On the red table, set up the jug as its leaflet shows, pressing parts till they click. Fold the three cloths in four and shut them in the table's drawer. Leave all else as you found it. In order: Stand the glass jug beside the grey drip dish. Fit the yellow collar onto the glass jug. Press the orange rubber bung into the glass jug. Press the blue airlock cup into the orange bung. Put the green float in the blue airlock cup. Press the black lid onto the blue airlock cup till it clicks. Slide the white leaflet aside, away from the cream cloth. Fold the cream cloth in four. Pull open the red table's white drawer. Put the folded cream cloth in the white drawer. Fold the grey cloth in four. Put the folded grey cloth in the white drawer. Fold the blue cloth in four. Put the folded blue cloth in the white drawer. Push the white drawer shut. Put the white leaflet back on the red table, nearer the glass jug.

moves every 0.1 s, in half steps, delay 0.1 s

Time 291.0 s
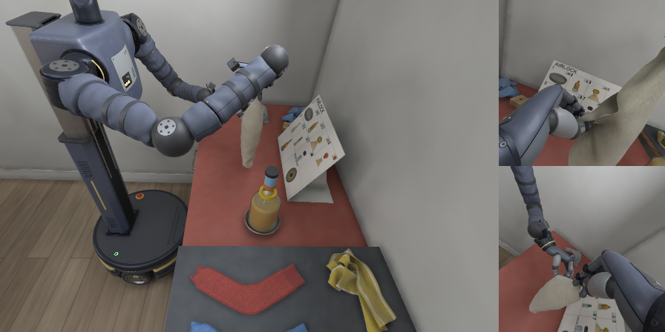C543 R514604448500598518491482598000t515558619i524547624m504532616r490543556l478542551e464592370 L515644470558542431419526448000t516467626i519455616m506460609r488419622l473417609e421656552

Lm501504496
Lm501504496
Li501505497m501504496
Lm501504496
Li500505497m500504496
Li498505497m500504496
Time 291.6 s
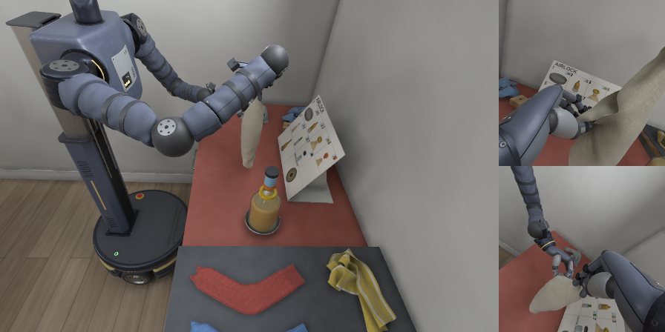C543 R514604448500598518491482598000t515558619i524547624m504532616r490543556l478542551e464592370 L515644470558542431419526448000t516467626i522457615m506462607r488419622l473417609e421656552

Lm500504496
Lm500504496
Lm500504496
hold
Li499504497m500503496
Li500501500
Li501495503
Lm500503496
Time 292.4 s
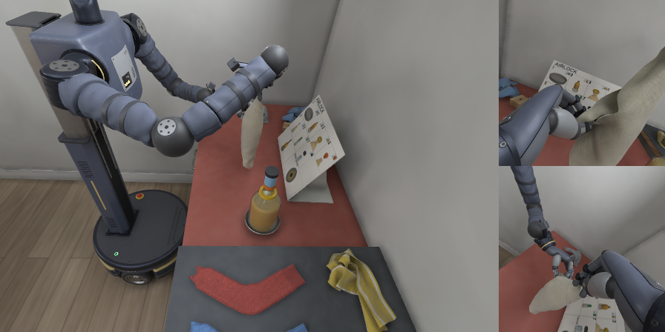C543 R514604448500598518491482598000t515558619i524547624m504532616r490543556l478542551e464592370 L515644470558542431419526448000t516468626i521457615m505463605r488419622l473417609e421656552

Li501494503
Li500495503m500503496
Li500496502
Li500497502m500503496
Li499498501
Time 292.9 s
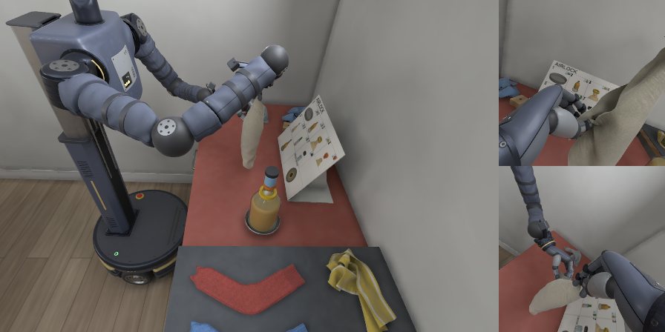C543 R514604448500598518491482598000t515558619i524547624m504532616r490543556l478542551e464592370 L515644470558542431419526448000t518465625i522449620m505464604r488419622l473417609e421656552

Li499498501
Li499498501m500503496
hold
Li500499501
Li500499501m500503496
